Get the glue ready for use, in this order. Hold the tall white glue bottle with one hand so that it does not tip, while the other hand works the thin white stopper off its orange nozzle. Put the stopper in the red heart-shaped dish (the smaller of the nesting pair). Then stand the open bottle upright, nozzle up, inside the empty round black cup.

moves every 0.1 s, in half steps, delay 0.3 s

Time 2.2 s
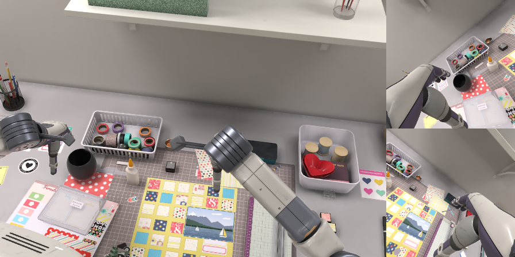C547 R519707405500600500516500599096t515488623i521606624m504606625r487607622l472604602e572700335 L414730433500600500485500401096t515512623i521394624m504394625r487393622l472396602e336715388

hold
B500495506
B500484521
B500469539
B499460550
B498460551
B497468541
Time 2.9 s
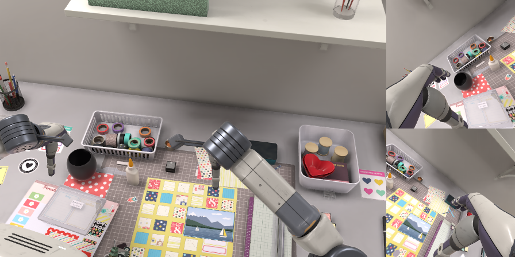C547 R518707408500600500512500599096t515488623i521606624m504606625r487607622l472604602e574700338 L412730431500600500489500401096t515512623i521394624m504394625r487393622l472396602e337715385

B498483523
hold
hold
hold
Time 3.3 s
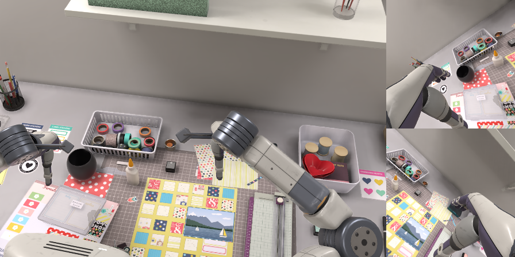C547 R519708415499600500498500600096t515488623i521606624m504606625r487607622l472604602e582700355 L410729423500600500502500400096t515512623i521394624m504394625r487393622l472396602e341715365

hold
hold
hold
hold
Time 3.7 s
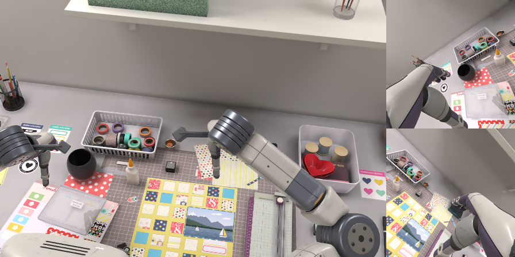C547 R517707415500600500498500600096t515488623i521606624m504606625r487607622l472604602e582700355 L409730424500600500502500400096t515512623i521394624m504394625r487393622l472396602e340715366

hold
Lm500502500
Li498500500m500519499r500511501l500502501
Li496500500m500544485r500542494l502524507
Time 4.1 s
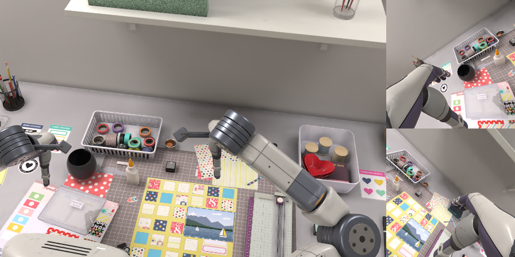C547 R517708415500600500498500600096t515488623i521606624m504606625r487607622l472604602e582700355 L409730424500600500502500400096t515512623i521394624m504394625r487393622l472396602e341715366

Li495500500m501556462r502564467l506554496
Lm502542456r503552448l507562468
Li498500500m502518468r502524453l504538454
Ll502512463
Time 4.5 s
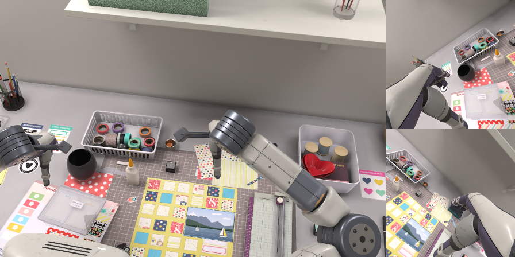C547 R517708415500600500498500600096t515488623i521606624m504606625r487607622l472604602e582700355 L409730424500600500502500400081t515512623i517394624m504438610r488436614l474422609e341715366

Lm501501494l500499483
Lm500500495r500500498
Rm500498500 Lr500500498
Ri498500500m500481499r500489501l500498501 Lm500500498r500500499l501500499
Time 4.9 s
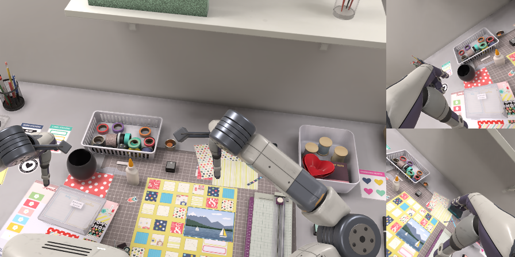C547 R517708415500600500498500600096t515488623i521606624m504606625r487607622l472604602e582700355 L409730424500600500502500400072t515512623i516395624m506456578r490460568l478461562e341715366

Ri496500500m500456485r500458494l502476507
Ri495500500m502444462r502436467l506446496
Rm502458456r503448447l507438468
Ri498500500m502481468r502475456l504462454
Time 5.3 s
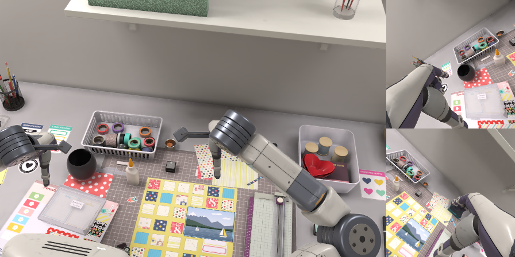C547 R517708415500600500498500600096t515488623i520606624m504595625r487600622l472603603e582700355 L409730424500600500502500400072t515512623i516395624m506456574r490460566l479461560e341715366

Rl502488462
Rm500499494l500500484
Rt500501500i500499500m500500495r500501495l501500494 Lt500499500i500501500
R498504504500500502500t500511501i500489501 L502502502500500498500t500488501i500511501
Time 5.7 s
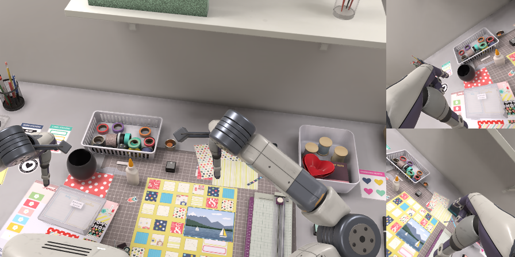C547 R517707415500600500498500600071t515488623i516604624m506544580r490539572l478538570e582700355 L409730424500600500502500400072t515512623i516395624m506456574r490460566l479461560e341715366

R493510509501500506500t500514501i500488501 L503504506500500496500i500512501
R485520520500502514500t500515501i500485501 L508512515501500492500t500485501i500515501
R478532532501504524500t500513500i500486500 L515518524499500488500t500487500i500514500
R471542543502504532500t500513500i500487500 L522526535500500484500t500487500i500514500
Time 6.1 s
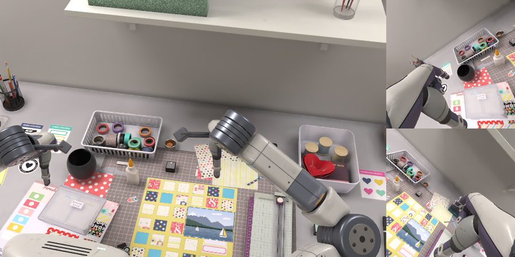C547 R517708416498600500498500600057t515497624i516596625m506543574r490540567l479539559e582700355 L409730424501600500502500400058t515503624i516404625m506456574r490460566l479461560e341715365

R466550550504504537500t500513500i500488500 L529532546501500478500t500497500i500502500
R463552552503504539500t500512500i500488500 L532538552501500474500t500488499i500511499m500500499r500499499l500500499
R461554552503506541500t500510500i500488500 L534542554501500472500t500496500i500504500m500500501r500499500l500500499
R463554552503506541500t500509500i500488500 L534542552501500472500l500501500
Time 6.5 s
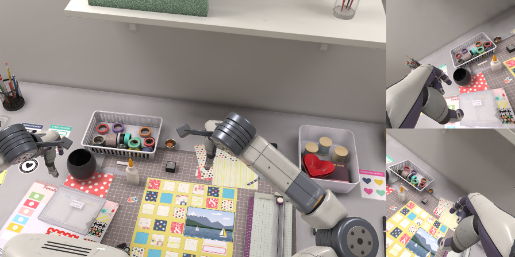C547 R511716423479598501501499600033t515513624i516580625m506543574r490540566l479539559e582706355 L414735430512599500502500400037t515489624i516419625m506456574r490460566l479461560e342719367

R463554552503506539500t500509500i499496500 L534542552501500472500t500496500i500505500m499500500l501500500
R463554552503504539500t500503500i499496500 L532540554501500472500t501483498i501517497m500500497r500500497l500500498
R461556552503504539500t500503500 L534542554501500472500t500495500i500504500m500500499r500501500l500499500
R461556552503506541500t500502499i500496499 L532540550501500472500t499504501i499493501m500500501l500500501
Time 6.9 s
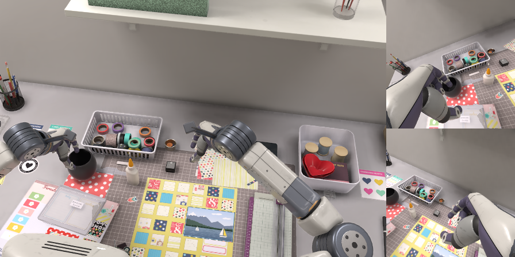C547 R503725433457590504504498600017t515523624i516567626m506543574r490540566l479539559e582712355 L420742440528596500502500400030t515485624i516423625m506456575r490459566l479461559e345725368

R462556550503506539500t501512497i502488497m500500498r500501498l500501498 L531538544501500472500t499510501
R462552544503506539500t500504499i501495499m500501500r500500499l500501500 L528536538501500472500
R467546536503506539500t500509498i501491498m500500498r500501498l500500499 L528536532501500474500e516532498
R464544532503506539500t499495501i499505501m500500502r500500501l500499501 L533540526501498474500e518532500
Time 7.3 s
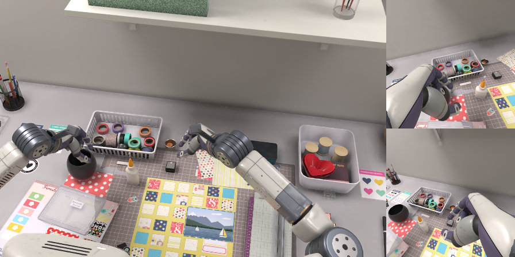C547 R494736444432573507508498600008t516530624i516562625m506543573r490540566l479539559e580724357 L428750451548588500502499400026t515482625i515425626m506456574r490460566l479461560e350735369

R456550533503506539500i499507502 L544546523501498476500
R444556531502504536500t500494502 L544550517501500478500
R440556527502504532500t500498501i499504501 L539544513502500482500
R448546516503504527500 L528534505502500486500
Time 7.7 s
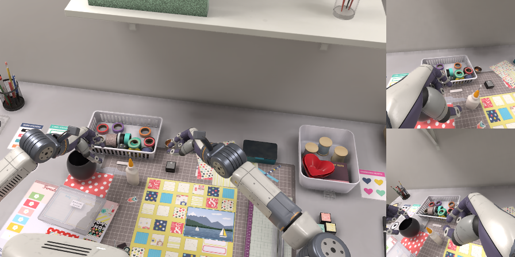C547 R486745451416553511513499599005t515531623i516560624m506543574r490540566l478539559e576734359 L436758457562578501502499400029t515484624i515423626m506456574r490460566l479461560e354742369

R465530506502504518500 L518520500501500490500
R482514502501502512500 L508508499
L504504498
hold
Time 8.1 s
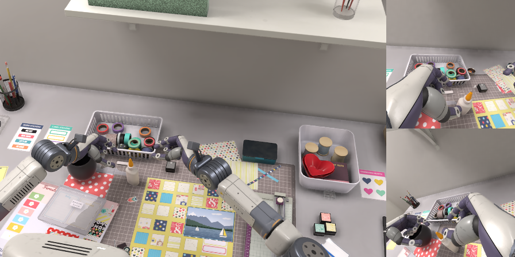C547 R476753455408537514515500599009t515529624i515564625m506543575r490540566l478539559e570743361 L442764459569572501502500400029t515484624i515423626m506456574r490460566l479461560e358747369

hold
hold
R498500500 L506506501
R496500502 L514512500
R490502503 L526524499
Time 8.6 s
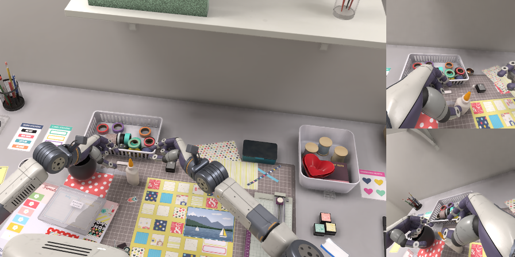C547 R474754456407534514515500599009t515529624i515564625m506544575r490540566l478539559e568746361 L442765458570571501502500400029t515484624i515423626m506456574r490460566l479461560e359748369

R485504504 L534530500500498498500
R479506504 L540534501
R477508503 L540532501t500494500i500506500
R475508503 L530526502
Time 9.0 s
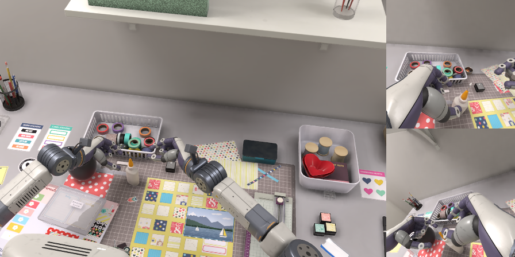C547 R473754456407534514515500599009t515529624i515564625m506543575r490540566l478539559e567746361 L446768458570571501502500400029t515484624i515423626m506456574r490460566l479461560e360749369

R475508505 L520520500i500506500
R473506505 L512510499t500496500i500506500
R473508505 Lt500496500i500506500
R477506503 Lt500496500i500506500
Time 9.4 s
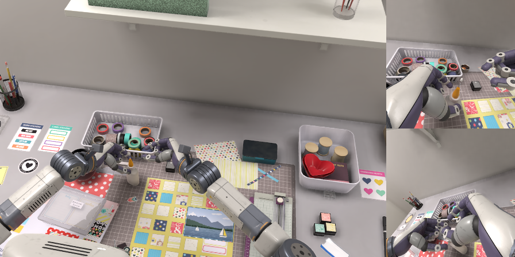C547 R469756457407534514515500599009t515529624i515564625m506544575r490540566l478539559e564749363 L453774459571570502502500400022t515479624i515427626m506456574r490460566l479461560e366753370

R482506502 Lt500496500i500506500
R488502501 Lt500495500i500506500
R492502501 Lt500495500i500507500
Lt500495500i501507500
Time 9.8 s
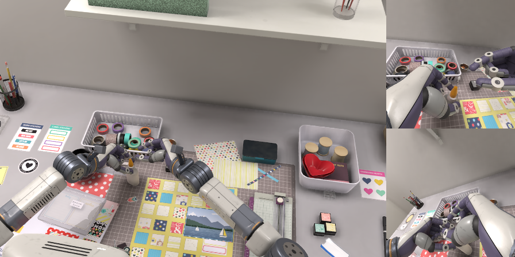C547 R464757457407534514515500599009t515529624i515564625m506544575r490540566l478539559e560751365 L454775459571570502502500400015t515475624i515434626m506456574r490460566l479461560e367753370

Lt501497499i501505498
Lt501491497i502509496m500500498r500499498l500500498
Lt501486496i502513495m500500497r500500497l501500497
R500500500
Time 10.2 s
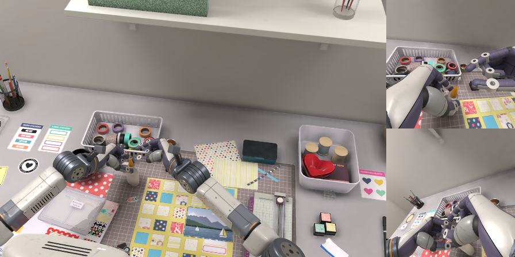C547 R462757458407534514515500599009t515529624i515564625m506544575r490540566l478539559e558752365 L454775459571570502502500400010t515473625i516439627m506456574r490460566l479461560e367753370

Lm500500497r500500497l501499497
Lm500500497r500500497
R498502500 Lm500500497l500500498
R494502499 Lm500500497r500500497l500500498
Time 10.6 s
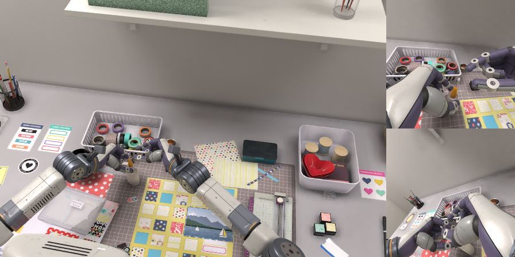C547 R462757458407534514515500599009t515529624i515564625m506544575r490540566l478539559e558752365 L454775459571570502502500400009t515472624i516439625m506456572r490460563l479461557e367753370

R488504501
R482506502 Lt502487496m500500497r500499497l500499498
R478508501502500498500
R478508499 Lm500500497r500499498l500499498
R482506500
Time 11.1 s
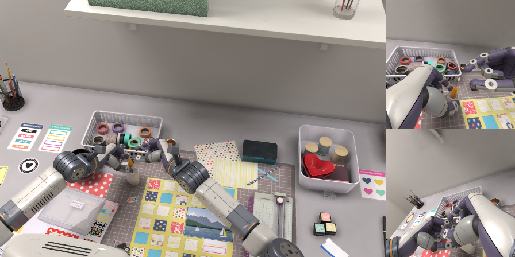C547 R461758458407534514515500599009t515529624i515564625m506544575r490540566l478539559e556753366 L454775459571570502502500400009t515472624i516439625m506456568r490460559l479460554e367753370

R488504501 Lm500500497r500499499
R494504501t500505500i501495500
R496502500
R496502500t500505500i501495500 Lm500499500r499499499l500499499
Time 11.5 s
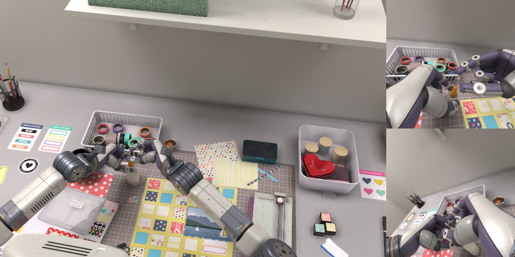C547 R457759458407535515515499599009t515529624i515564625m506544575r490540566l478539559e553755367 L454775459571570502502500400009t515471624i516439626m506456564r490459557l478459552e367753370

Rt500504500i500495500
Rt500504500i500495500
Rt500504500i500495500
Rt500504500i501494500
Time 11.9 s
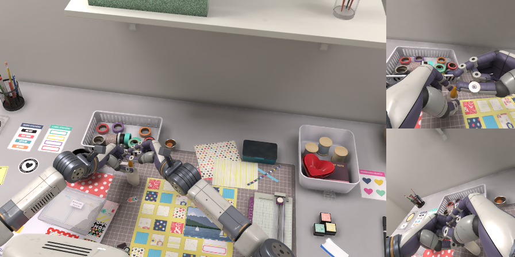C547 R456760458407535515515499599002t515534624i516559626m506543575r490540566l478539559e553756367 L454775459571570502502500400009t515471624i516439626m506456563r490458557l478459551e367753370

Rt500504500
Rt500502499i501496498m500500499
Rt500504498i501495498m500500497r500500497l501501498
hold
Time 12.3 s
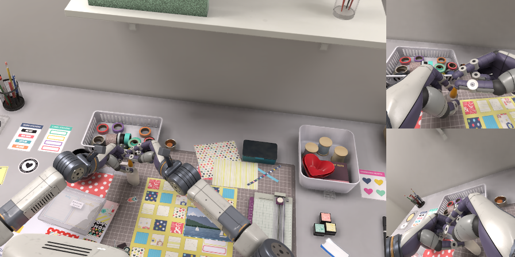C547 R456760458407535515515499599000t515537625i516555626m506543575r490540566l478539559e553756367 L454775459571570502502500400009t515471624i516439626m506455563r490458556l478458551e367753370

Ri500496499m500500497r500500497l501500497
Rm500500497r500500497l500500498
R500498500
R500494500
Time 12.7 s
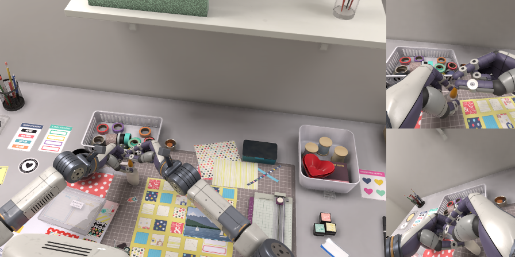C547 R456760458407535515515499599000t515538624i517554626m506544572r490540563l479539557e553756367 L454775459571570502502500400009t515471624i516439626m506455563r490458556l478458551e367753370

R500488500
R500482500
R500480500
R500474500
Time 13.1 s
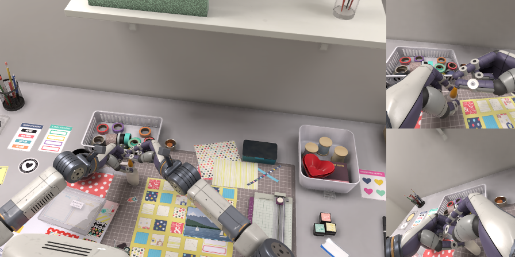C547 R456759458407535515515499599000t515538624i516553626m506544569r490540561l479539556e553755367 L454775459571570502502500400009t515471624i516439626m506455563r490458556l478458551e367753370

R500470500
R500472500
R500480500t502504499m500500499r500501499l500501499
R500488500
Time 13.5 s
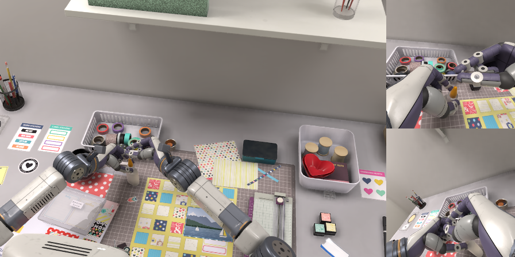C547 R456755458407535515515499599000t515538624i516553626m506544569r490540561l479539556e553754368 L454775459571570502502500400009t515471624i516439626m506455563r490458556l478458551e367753370

hold
hold
hold
R512500499498502498500
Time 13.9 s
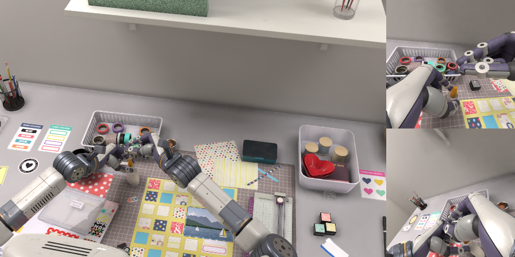C547 R456751458407535515515499599000t516538624i516553626m506544569r490541561l478540555e553752369 L454775459571570502502500400009t515471624i516439626m506455563r490458556l478458551e367753370

R530500500497506496500
R559500499495510491500
R583500500492512485500t500503499e551470480
R601496500490516483500e561460475
